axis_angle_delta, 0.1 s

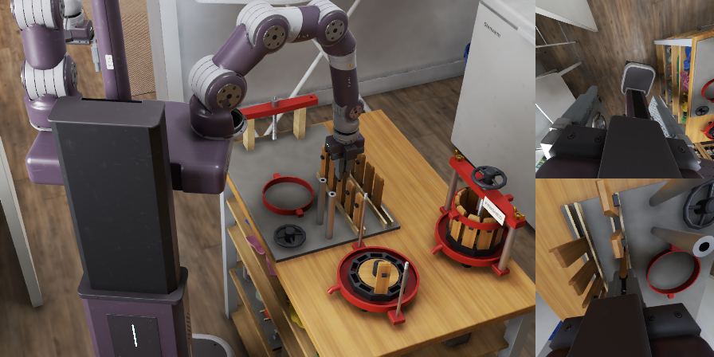R 268 -493 129, 0 -1 -100, -43 90 -1, 11. L 347 225 386, 0 0 -100, 0 -100 0, 94. Base. Camera -1302 -405 1408, 77 6 -64, 8 -100 1

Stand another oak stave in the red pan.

right position: 0.1 0.0 2.9; gripper: 0.0
left position: 0.0 0.0 0.0; rotation: -0.74 -0.67 0.02 0.1
base: 0.0 0.0 0.0
